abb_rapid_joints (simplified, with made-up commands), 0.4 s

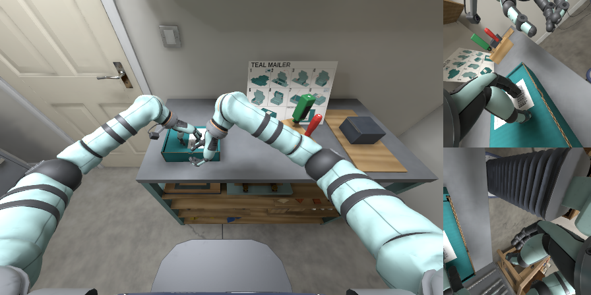R joints 63 21 -45 94 123 -101 -109, 411 95 151, 25 78 -58, -87 -8 -48, 17, tips 13 24 104, 18 54 105, 3 55 105. L joints 54 45 -41 87 111 -83 -16, 517 131 86, 0 0 -100, -19 98 0, 40, tips 12 -13 105, 18 -65 105, 3 -65 105. Torso joints 284. Base. Head 0 46. Camera 117 2 547, 63 0 -78, 0 -100 0
T_ROB_R: MoveAbsJ [63.5,20.9,-44.9,93.5,122.7,-101.2,-108.6], v10, fine, tool0;
T_ROB_R: g_MoveTo 17.5;
T_ROB_R: Set_thumb [12.5,24.4,104.4];
T_ROB_R: Set_index [18.0,54.3,104.9];
T_ROB_R: Set_middle [3.4,54.6,105.1];
T_ROB_L: MoveAbsJ [54.2,44.7,-40.8,87.4,111.4,-83.3,-15.7], v10, fine, tool0;
T_ROB_L: g_MoveTo 39.5;
T_ROB_L: Set_thumb [12.5,-13.3,104.8];
T_ROB_L: Set_index [17.7,-65.3,105.3];
T_ROB_L: Set_middle [3.3,-65.5,105.1];
Set_torso [284.3];
Set_base [0.0,0.0,0.0];
Set_head [0.1,46.0];

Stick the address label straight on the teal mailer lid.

T_ROB_R: MoveAbsJ [63.5,20.8,-44.9,93.1,122.8,-101.3,-108.8], v10, fine, tool0;
T_ROB_R: g_MoveTo 17.8;
T_ROB_R: Set_thumb [12.5,24.7,104.4];
T_ROB_R: Set_index [18.3,55.1,104.9];
T_ROB_R: Set_middle [3.3,55.1,105.2];
T_ROB_L: MoveAbsJ [54.8,43.7,-40.9,85.0,111.5,-83.5,-17.1], v30, fine, tool0;
T_ROB_L: g_MoveTo 39.7;
T_ROB_L: Set_thumb [12.4,-13.4,104.8];
T_ROB_L: Set_index [18.2,-65.9,105.3];
Set_base [0.0,-0.2,0.0];
Set_head [0.2,46.0];
